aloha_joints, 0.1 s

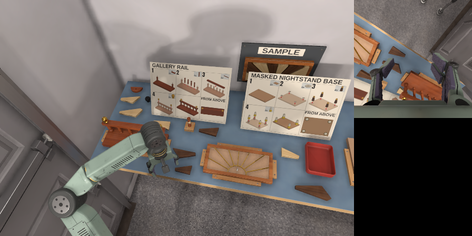R joints -54 119 65 101 55 106 92, 634 -44 179, -1 0 -100, -48 87 1, 88. Torso joints 561. Base. Camera 275 -251 1047, 56 18 -81, 15 -98 -12
[-0.945, 2.075, 1.130, 1.764, 0.964, 1.855, 1.614, 0.73, 0.561, 0.000, 0.000, 0.000]

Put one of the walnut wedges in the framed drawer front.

[-0.871, 2.048, 1.224, 1.755, 1.026, 1.783, 1.231, 0.48, 0.561, 0.000, 0.000, 0.000]
